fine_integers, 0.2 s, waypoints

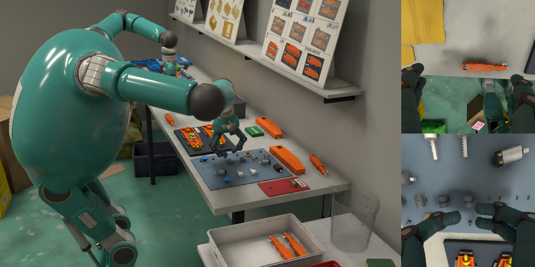R 447 -218 34, 11 -1 -99, -99 1 -11, 18, tips 0 -18 130, 12 17 130, -12 17 131. L 368 272 106, -1 0 -100, 0 -100 0, 126, tips 0 75 145, 12 -74 147, -12 -74 147. Base. Camera -22 -1415 661, 27 88 -39, 95 -30 -2
44698,-21781,3373,-21519,21834,-1234,1836,0,-1835,12962,1152,1713,13036,-1151,1710,13103,36799,27238,10587,-31389,-21,112,12610,0,7514,14545,1152,-7409,14653,-1151,-7409,14653,0,0,0

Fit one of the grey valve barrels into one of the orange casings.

44987,-22745,3174,-21398,21898,-1359,1801,0,-1808,12894,1151,1731,13023,-1151,1698,13110,36806,27254,10578,-31381,-18,117,12610,0,7515,14544,1151,-7409,14653,-1152,-7409,14653,-2,4,-1
